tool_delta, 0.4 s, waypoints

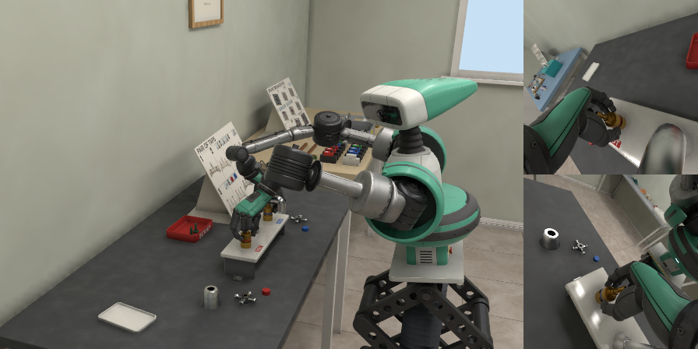R 34 701 1687, 0 100 0, 98 0 19, 29, tips 15 25 124, 23 68 126, 6 70 125, -10 40 66, -21 39 60. L -30 700 1489, 0 100 1, 85 0 52, 30, tips 15 -25 124, 24 -70 125, 6 -69 125, -10 -41 66, -21 -39 59. Base. Camera 812, 1 33 94, 100 -2 0

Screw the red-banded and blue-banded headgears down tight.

R500500501500501508480t501513497i499492498m500494498r500500500l500499500 L498500501500500508493t500495500i500501500m500503499r500500500l500500499
